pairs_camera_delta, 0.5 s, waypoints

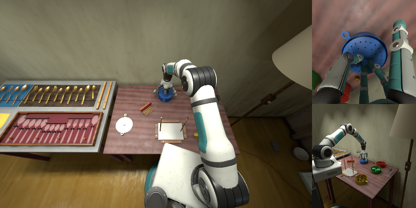R 86 -106 998, 1 54 84, 22 -82 52, 12, tips 0 -14 146, 100 -32 140, 9 12 146, -8 11 147, -89 -29 145. Base. Camera 847, 0 -54 -84

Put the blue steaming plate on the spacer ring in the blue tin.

position x=-2 y=+15 z=+22 rotation rx=+0.0 ry=+0.1 rz=+0.0 grip=-12 thumb thumb_x=+0 thumb_y=+8 thumb_z=-4 index index_x=+0 index_y=+0 index_z=+0 middle middle_x=-4 middle_y=-6 middle_z=-4 ring ring_x=+5 ring_y=-6 ring_z=-4 little little_x=+0 little_y=+0 little_z=+0
